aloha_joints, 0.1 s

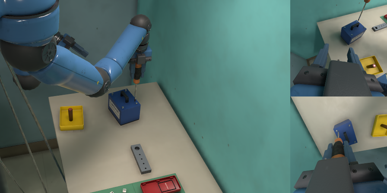R joints -44 39 70 0 -108 137, 490 181 253, 1 0 -100, -100 5 -1, 30. L joints 76 -12 113 58 -107 -94, 314 404 211, 74 -37 -56, -51 -86 -10, 55. Torso joints 808. Base. Camera 64 -897 1076, 31 71 -63, 94 -34 9
[1.325, -0.210, 1.979, 1.007, -1.863, -1.647, 0.58, -0.772, 0.673, 1.218, -0.007, -1.883, 2.391, 0.32, 0.808, 0.000, 0.000, 0.000]

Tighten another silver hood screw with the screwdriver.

[1.326, -0.211, 1.979, 1.007, -1.864, -1.648, 0.58, -0.811, 0.588, 1.372, -0.033, -1.927, 1.958, 0.00, 0.808, 0.000, 0.000, 0.000]
